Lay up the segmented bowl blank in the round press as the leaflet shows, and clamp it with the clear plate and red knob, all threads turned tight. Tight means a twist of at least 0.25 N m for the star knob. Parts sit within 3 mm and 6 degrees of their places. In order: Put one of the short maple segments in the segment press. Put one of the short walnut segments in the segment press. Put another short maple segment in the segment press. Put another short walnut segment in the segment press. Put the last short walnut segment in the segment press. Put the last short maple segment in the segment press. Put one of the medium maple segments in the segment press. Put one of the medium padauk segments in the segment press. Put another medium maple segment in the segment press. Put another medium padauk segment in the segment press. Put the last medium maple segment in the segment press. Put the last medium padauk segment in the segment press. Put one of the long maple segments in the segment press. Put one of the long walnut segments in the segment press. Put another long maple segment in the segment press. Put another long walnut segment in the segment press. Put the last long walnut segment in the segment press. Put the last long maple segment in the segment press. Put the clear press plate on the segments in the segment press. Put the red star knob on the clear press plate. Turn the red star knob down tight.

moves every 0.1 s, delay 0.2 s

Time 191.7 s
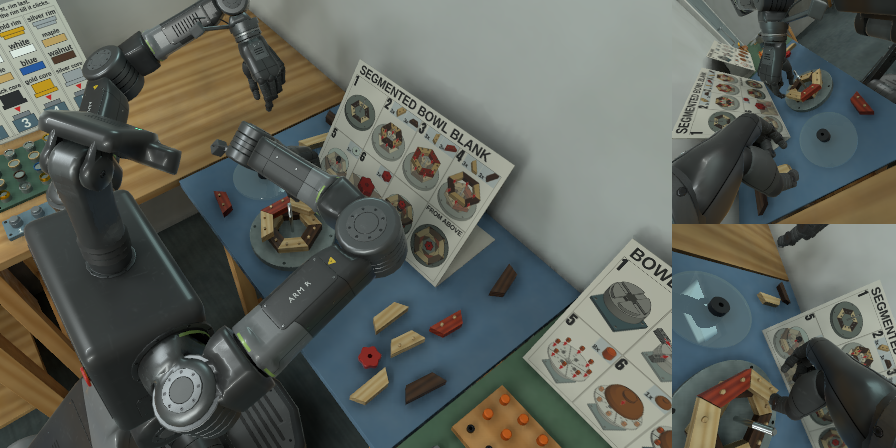C552 R481707436524596486541503591021t515522624i515573626m506543574r490540566l478539560e513655361 L457693489499600500441499581022t515479624i515428625m506456574r490460566l479461560e381669481

R527486470503489506500
R528495464503488507500
R528500463502488507500
R528501462501488507500
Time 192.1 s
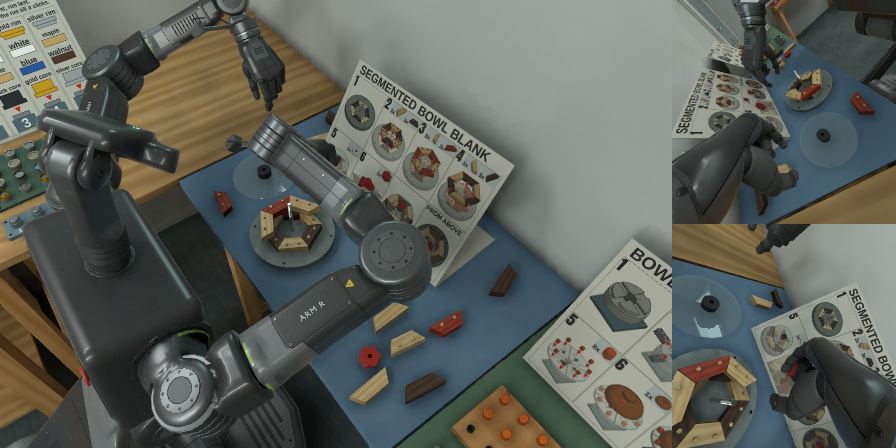C552 R490699428519598492529503596021t515522624i515573626m506543574r490540566l479539560e521652348 L458693489499600500441499581022t515479624i515428625m506456574r490460566l479461560e381669481

R528501462501488507500e518517443
R529500463501488508500
R529500463501488508500
R528501463500488507500
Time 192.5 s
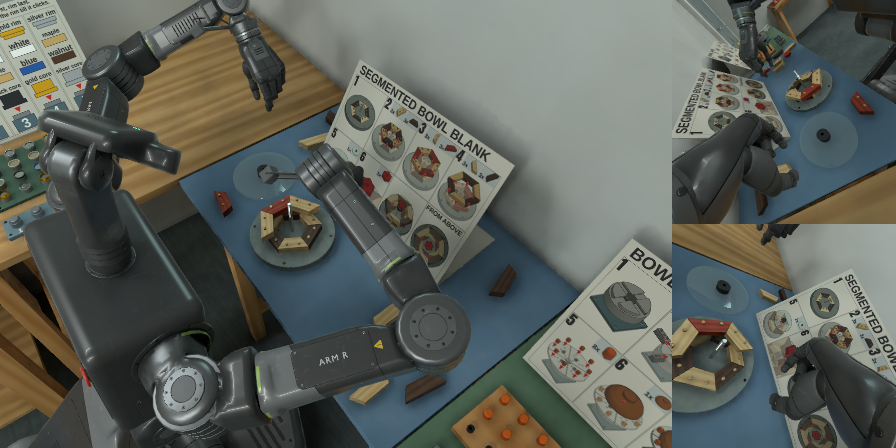C552 R502699413510599496511503599021t515522624i515573626m506543574r490540566l479539560e532660324 L457693489499600500441499581022t515479624i515428625m506456574r490460566l479461560e381669481

R528501463500488507500
R529501463499487508500
R529501464499487508500
R529503465499488507500e495510471
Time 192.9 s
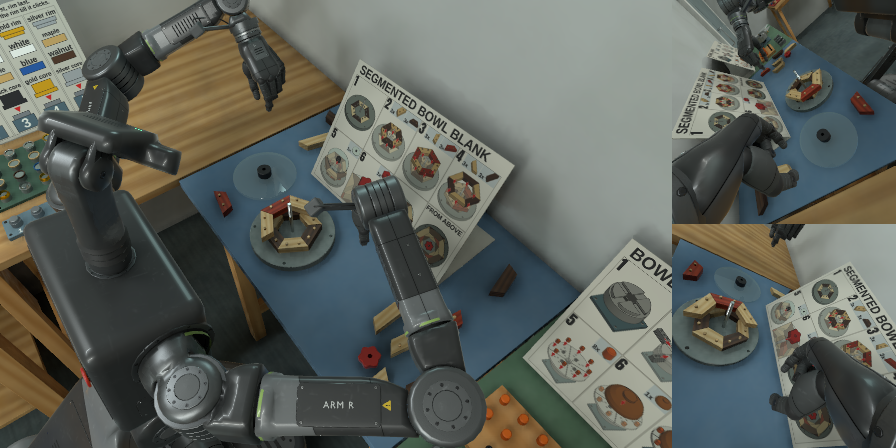C552 R513700400501600498496502600021t515522624i515573626m506543574r490540566l479539560e534668303 L457693489499600500441499581022t515479624i515428625m506456574r490460566l479461560e381669481

R530505467499488506500
R532506469498488506500
R534507472498489506500
R536509473498489506500
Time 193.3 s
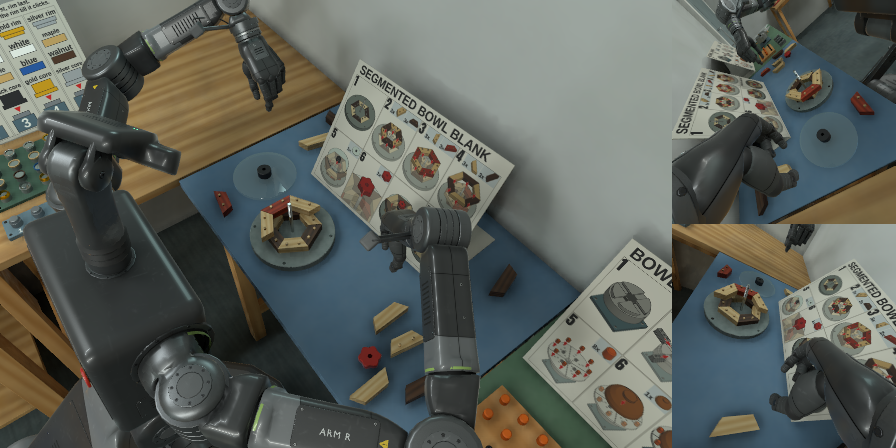C552 R527702384490599495476502597021t515522624i515573626m506543574r490540566l479539560e533673290 L457693489499600500441499581022t515479624i515428625m506456574r490460566l479461560e381669481

R536511474498490506500
R536512475497490505500
R534513477497490505500
R531514479497491504500e504501514
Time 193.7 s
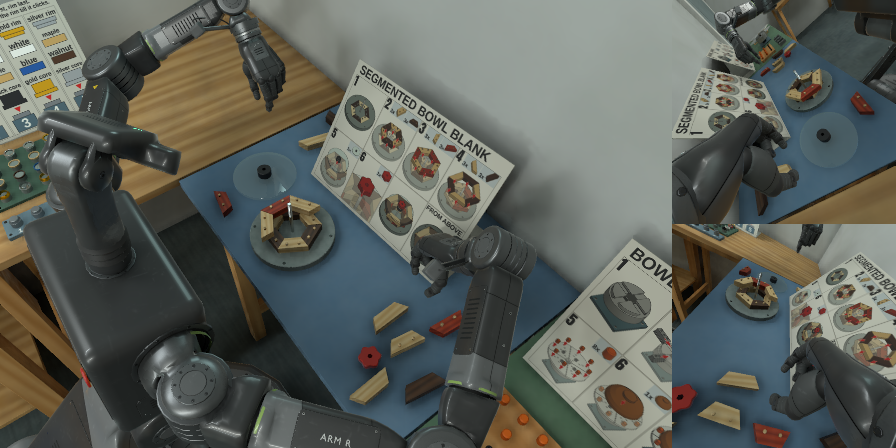C552 R540705374483598491463502593021t515522624i515573626m506543574r490540566l479539560e532677288 L458693489499600500441499581022t515479624i515428625m506456574r490460566l479461560e381669481

R525518484498493503500
R517520490499495502500
R509521495499497501500
R504519497
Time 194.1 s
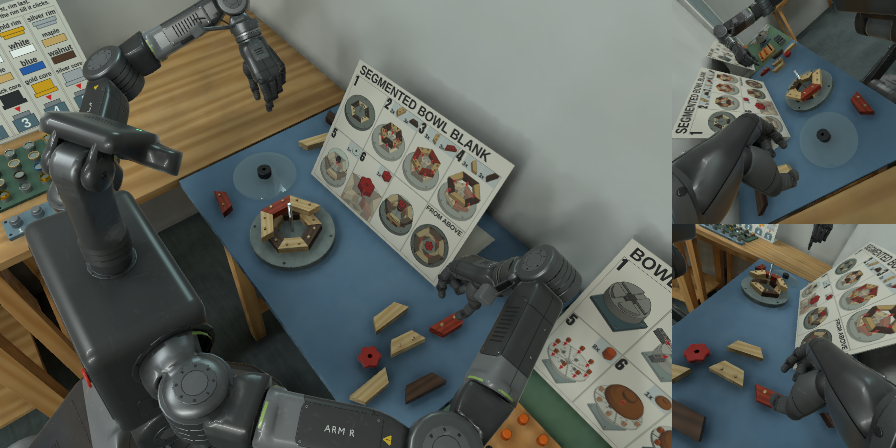C552 R554713366478596485451502587021t515522624i515573626m506543574r490540566l479539560e533679293 L458693489499600500441499581022t515479624i515428625m506456574r490460566l479461560e381669481

R501515499
R500510499
hold
hold
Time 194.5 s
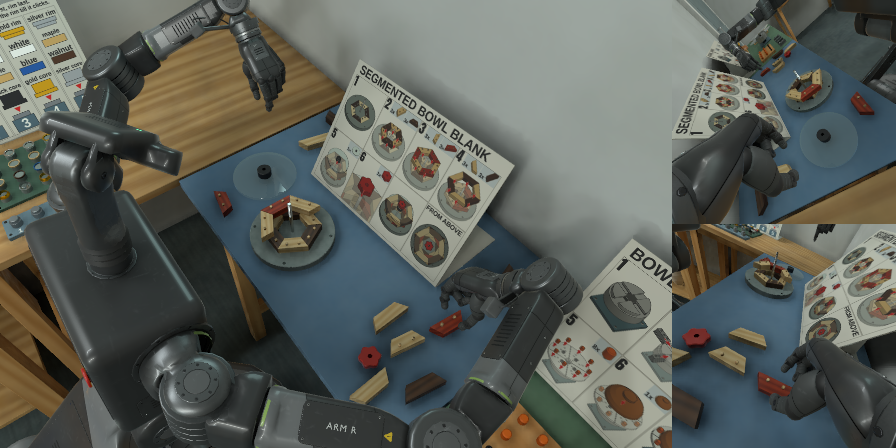C552 R556721365477596484449502586021t515522624i515573626m506543574r490540566l479539560e533682294 L458693489499600500441499581022t515479624i515428625m506456574r490460566l479461560e381669481

hold
hold
hold
R499499500
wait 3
R499502500
R499506500
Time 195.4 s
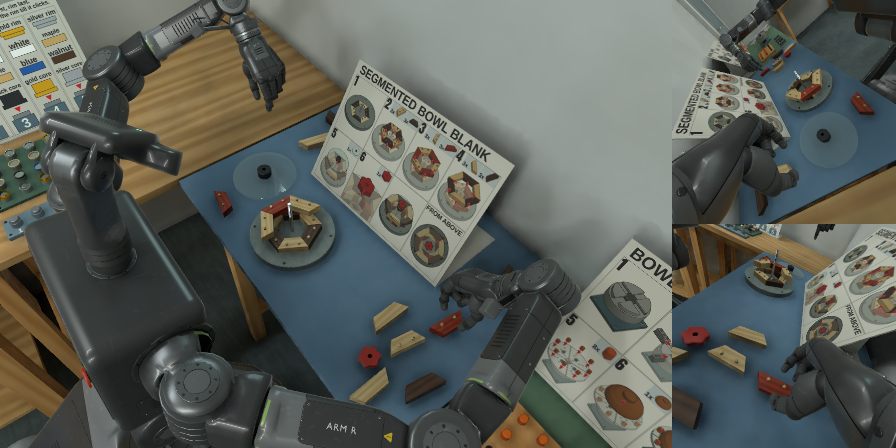C552 R556721365478596484449502586021t515522624i515573626m506543574r490540566l479539560e533683294 L458693489499600500441499581022t515479624i515428625m506456574r490460566l479461560e381669481

R499510500
R499512499500499500500
R499512499
R499510499
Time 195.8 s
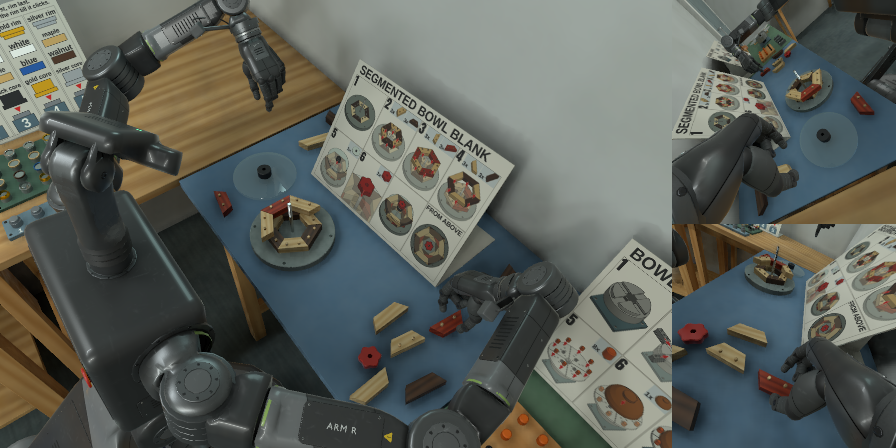C552 R556725365477596484449502586021t515522624i515573626m506543574r490540566l479539560e533684294 L458693489499600500441499581022t515479624i515428625m506456574r490460566l479461560e381669481

R500507500
R500504500
R499501500
hold
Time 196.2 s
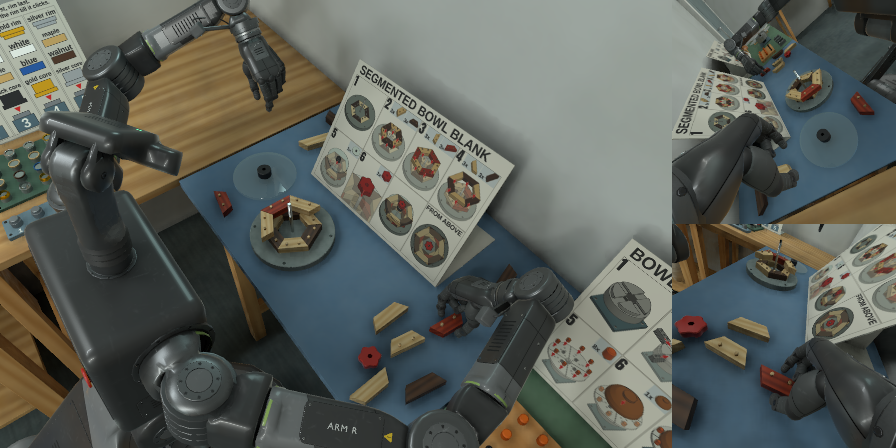C552 R556729365477596484448502586021t515522624i515573626m506543574r490540566l479539560e533686295 L458693489499600500441499581022t515479624i515428625m506456574r490460566l479461560e381669481

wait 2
Rt500505500i500494500
hold
Rt500505500i500494500
Rt500504500i500494500
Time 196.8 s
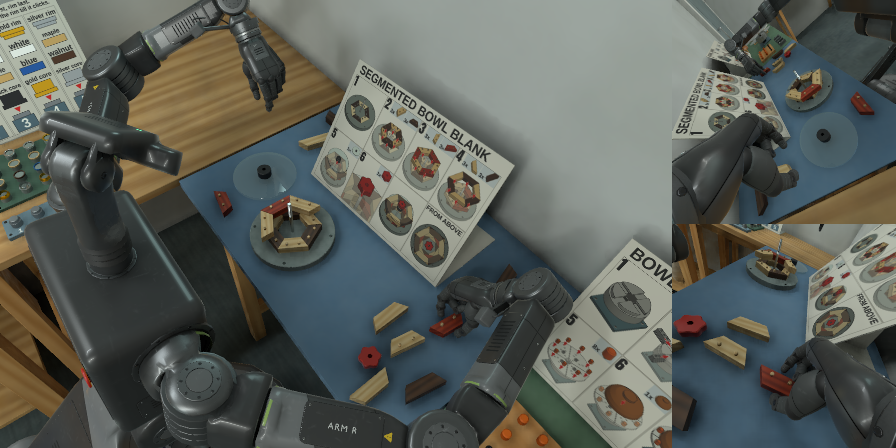C552 R556729365478596484448502586020t515523624i515572626m506543574r490540566l479539560e533686295 L458693489499600500441499581022t515479624i515428625m506456574r490460566l479461560e381669481

Rt500504500i500494500
Rt500500499i500498499
Rt501506499i501493498m500500499l500500499
Rt501513497i502488496m500500497r500500497l501500497
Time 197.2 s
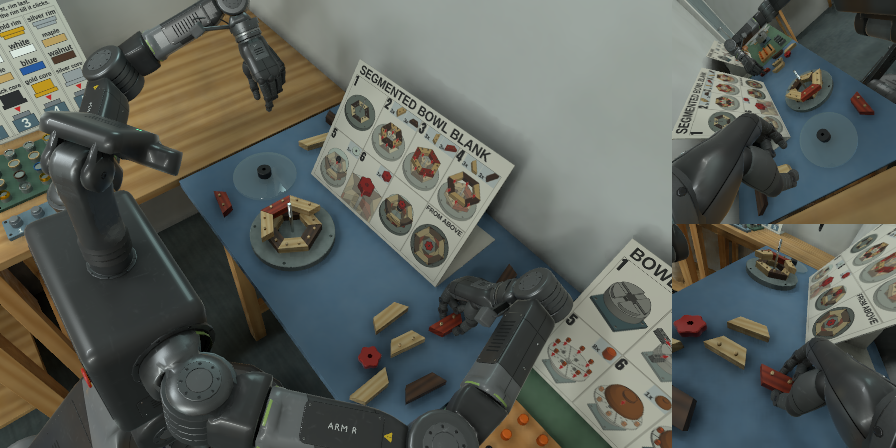C552 R556729365478596484448502586012t515527625i515565626m506543574r490540566l479539560e533686295 L458693489499600500441499581022t515479624i515428625m506456574r490460566l479461560e381669481

Rt501517495i502485495
Rm500500497r500500497l501501497
Ri502484495m500500497r500500497l501500498
Rm500500497l500500498
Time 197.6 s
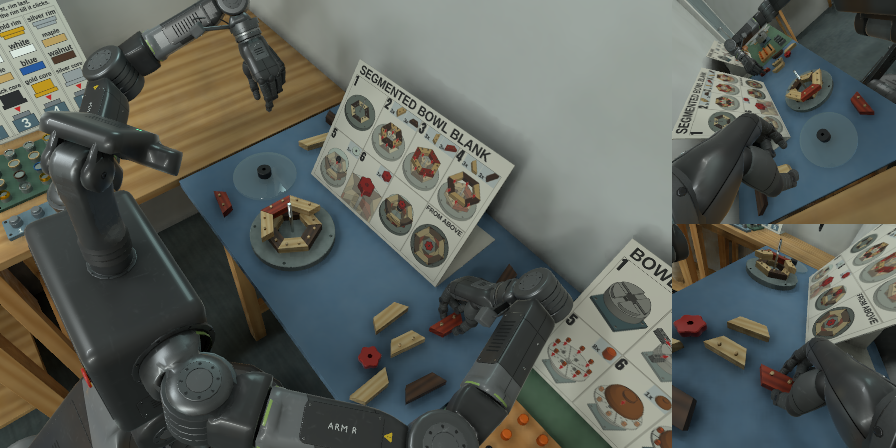C552 R556729365478596484448502586010t515528624i516564625m506544572r490540563l479539557e533686295 L458693489499600500441499581022t515479624i515428625m506456574r490460566l479461560e381669481

Rt502516496m500500497r500500497l500500498
hold
Rm500500497r500501497l500501498
R500496499
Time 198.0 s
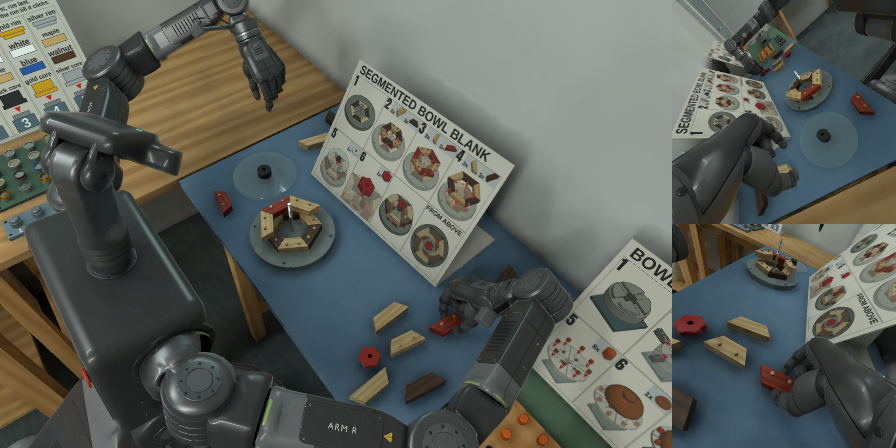C552 R556729365478596484448502586010t515528624i515564625m506544568r490540560l479540554e533686295 L458693489499600500441499581022t515479624i515428625m506456574r490460566l479461560e381669481

R499489499m500500497l500501498
R499481500500501500500m500500497r499501499e501490501
R498473501
R494471504500505500500
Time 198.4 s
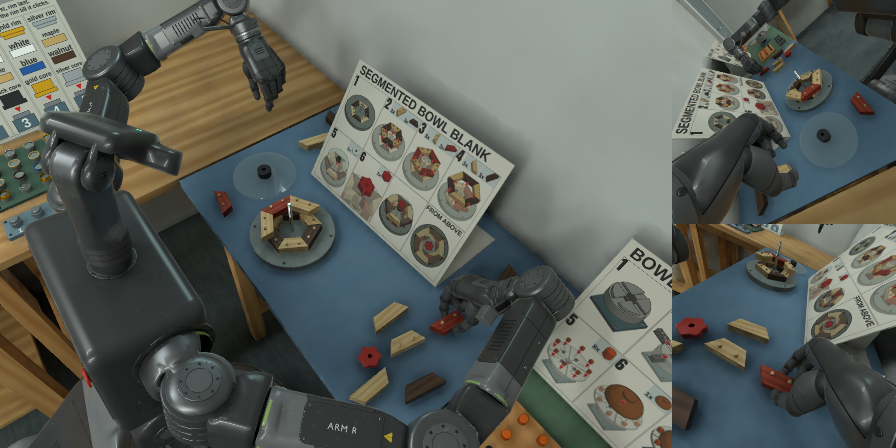C552 R556727365478596484448502586010t515528624i515564625m507544565r490541557l479541552e533685295 L458693489499600500441499581022t515479624i515428625m506456574r490460566l479461560e381669481

R487476509500511501500m500501499r500501499l500501499
R482482513500515501500
R480489515500516500500
R480492515501516500500
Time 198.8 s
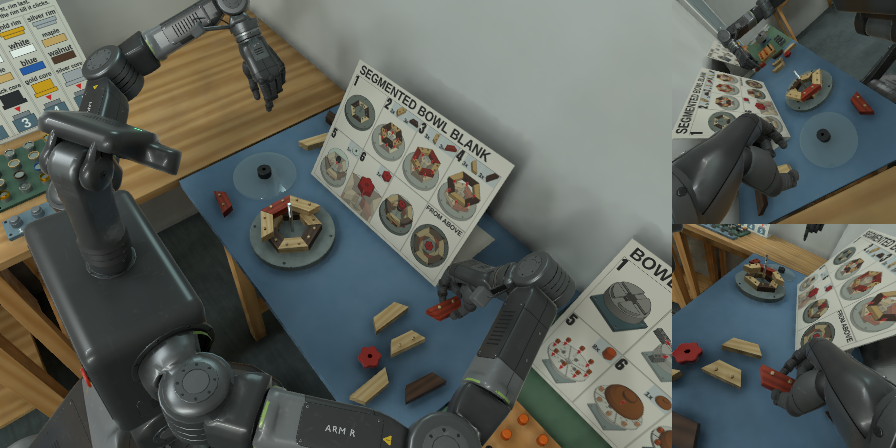C552 R552716368475596486458502591011t515528624i515564625m507544563r490542556l478542551e533681293 L458693489499600500441499581022t515479624i515428625m506456574r490460566l479461560e381669481

R481493514501517500500
R481493514501517500500e497494488
R482493514500516500500
R482493514500516501500
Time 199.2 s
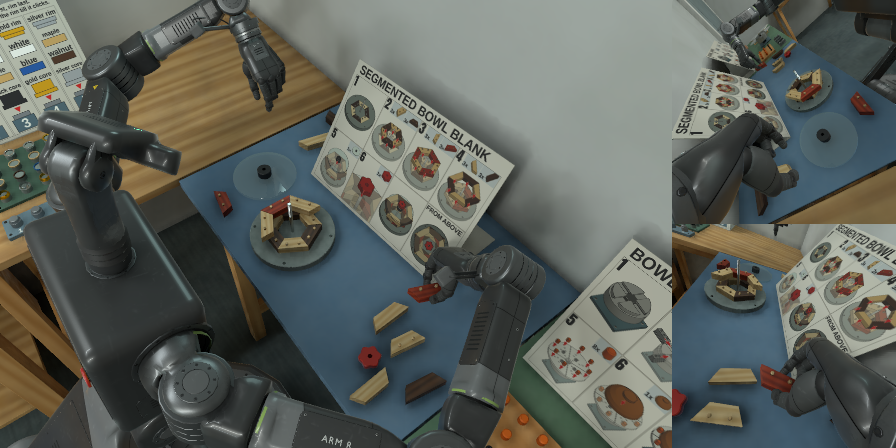C552 R545714374473596492478502597011t515528624i515564625m507545562r490542556l478542551e532681287 L458693489499600500441499581022t515479624i515428625m506456574r490460566l479461560e381669481

R482494514500517500500
R482494514500517500500
R482493514501517500500
R482494513501516500500
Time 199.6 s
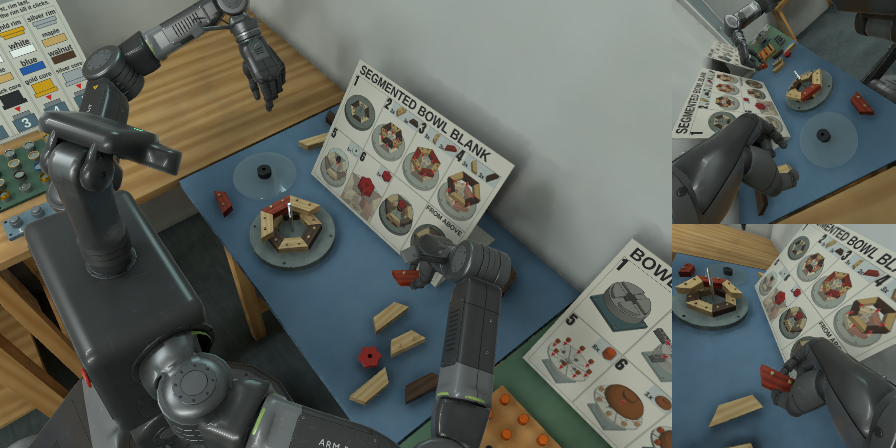C552 R536711381472596499505502600011t515528624i515564625m507545562r490542556l478542551e531678284 L458693489499600500441499581022t515479624i515428625m506456574r490460566l479461560e381669481

R481494514501516500500
R480494514500517500500
R479492514500517500500e502489508
R479492513500516500500
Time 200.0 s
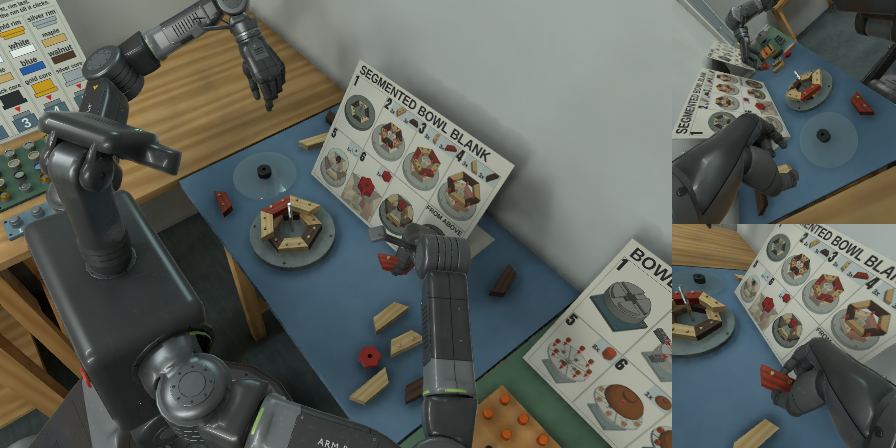C552 R529709388473596506528502596011t515528624i515564625m507545562r490542556l478542551e531676284 L458693489499600500441499581022t515479624i515428625m506456574r490460566l479461560e381669481

R480492513501517500500
R480495513501517501500
R480494514500517500500
R480495514500516500500
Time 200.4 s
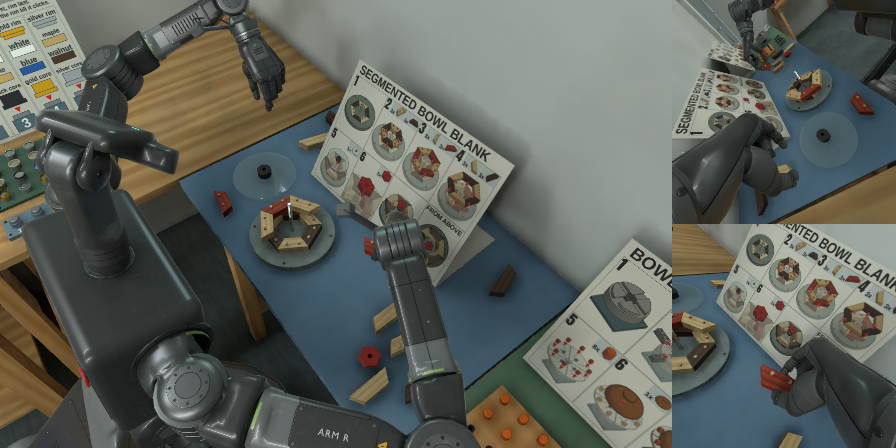C552 R520706394475596513551501586011t515528624i515564625m507545562r490542556l478542551e532672288 L457693489499600500441499581022t515479624i515428625m506456574r490460566l479461560e381669481

R480494515500517500500e505487529
R481494515500517500500
R481494515500517500500
R482496515501516500500
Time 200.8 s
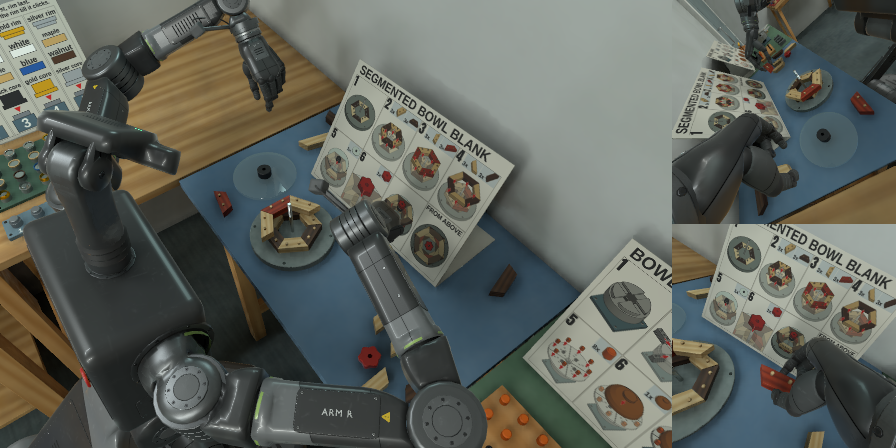C552 R512704400479596519570501572011t515528624i515564625m507545562r490542556l478542551e534668298 L458693489499600500441499581022t515479624i515428625m506456574r490460566l479461560e381669481

R482499516501516500500
R483502516500517500500
R483505516500517500500
R484507517500517500500e492493544
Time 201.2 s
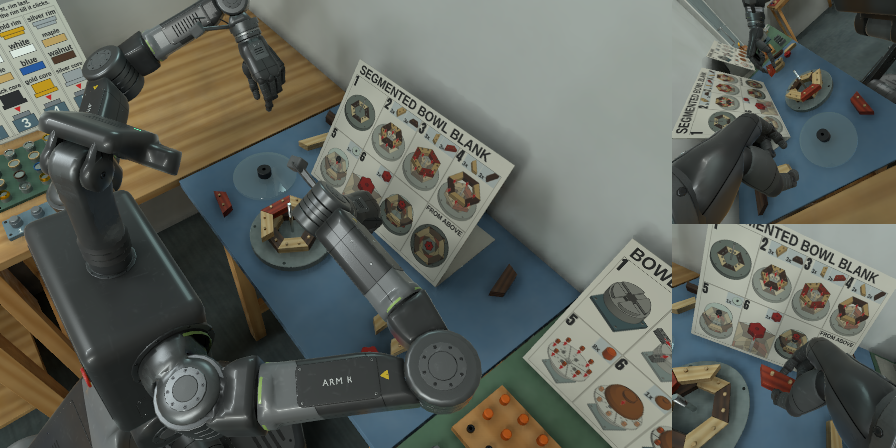C552 R505703407484596524585501553011t515528624i515564625m507545562r490542556l478542551e534664313 L457693489499600500441499581022t515479624i515428625m506456574r490460566l479461560e381669481

R484508517500517500500
R484508516500516500500
R484507516501515500500
R485509514500514500500
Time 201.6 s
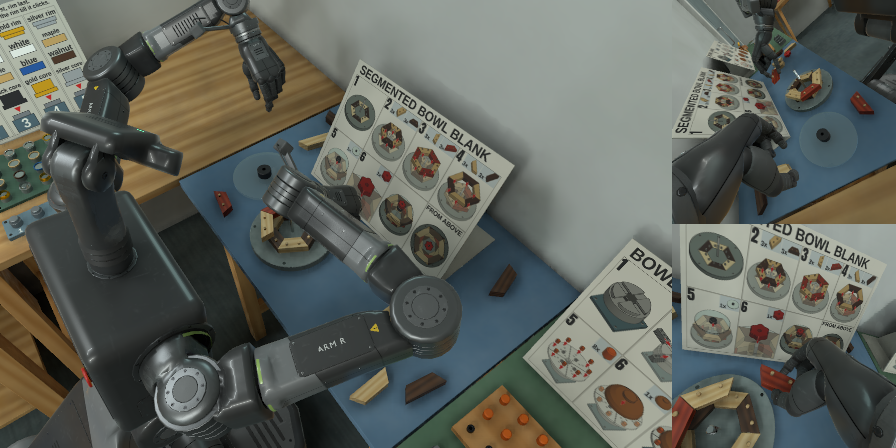C552 R498707415490596527595501531011t515528624i515564625m507545562r490542556l478542551e531661332 L457693489499600500441499581022t515479624i515428625m506456574r490460566l479461560e381670481

R486511512500512500500
R488513507500508500500
R491515502
R494513499
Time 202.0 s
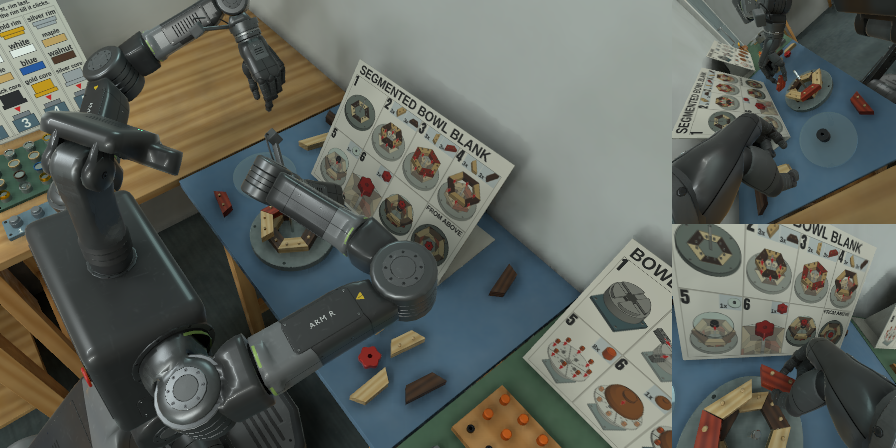C552 R493711421495596528599501514011t515528624i515564625m507545562r490542556l478542551e525663347 L457693489499600500441499581022t515479624i515428625m506456574r490460566l479461560e381669481

R497509499
R498503499t501516495r500501500
hold
R499499499500501500500
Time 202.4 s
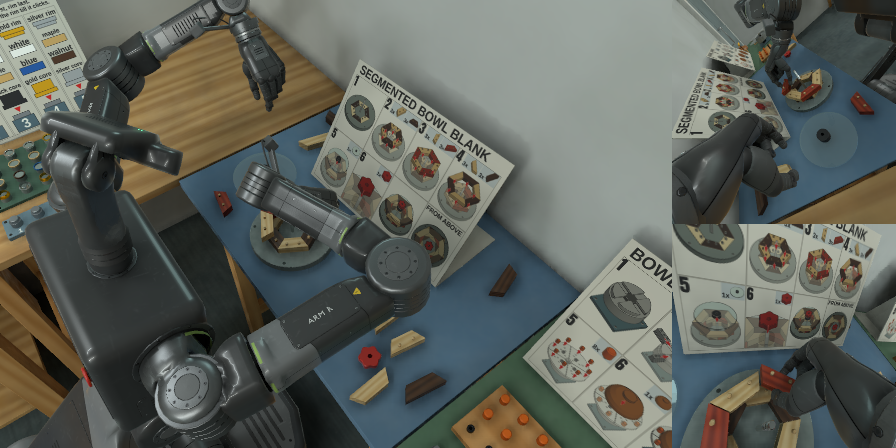C552 R490716422496596529599501511011t515528624i515564625m507545562r490542556l478542551e523666351 L458693489499600500441499581022t515479624i515428625m506456574r490460566l479461560e381669481

hold
hold
R500499498
R499500498
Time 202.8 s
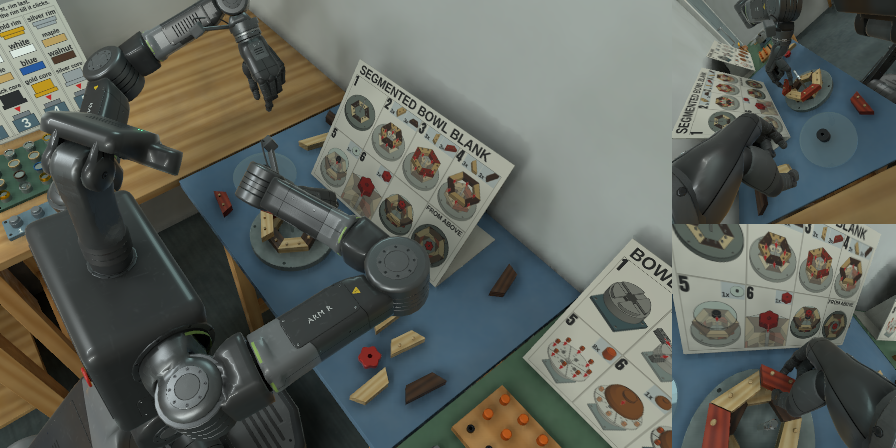C552 R490717422496596528599501510011t515529624i515564625m507545562r490543556l478542551e523666351 L457693489499600500441499581022t515479624i515428625m506456574r490460566l479461560e381669481

R498501498e499498501
R497502498
R497502498
R498502498501500500500
R499501498
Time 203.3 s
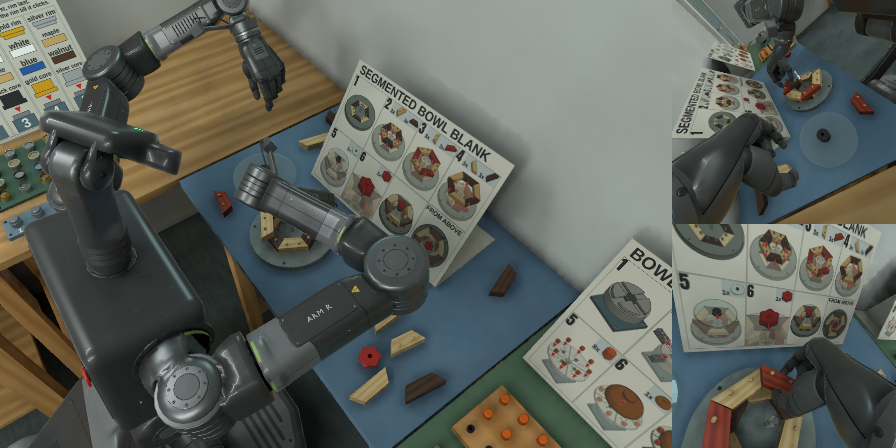C552 R489717421496596529599501510011t515529624i515564625m507545562r490543556l478542551e523666351 L457693489499600500441499581022t515479624i515428625m506456574r490460566l479461560e381669481

R499501498
R499501499
R499502499
R500502499
